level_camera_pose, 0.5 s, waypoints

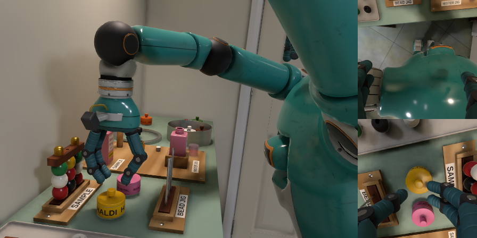R -103 216 441, 1 100 -1, -97 1 26, 28, tips 0 -23 146, 12 22 147, -12 22 147. L 214 -29 495, 1 100 -1, 24 1 97, 126, tips 0 75 145, 12 -74 147, -12 -74 147. Base. Camera 1154, 2 22 97, 100 -8 0
R474554360501600499403501526028t500500500i500500500m500500500 L553493374501600499524501597126t500500500i500500500m500500500 B500500500

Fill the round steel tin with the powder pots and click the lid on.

R473559359501600499403501526016t500506500i500493500m500494500
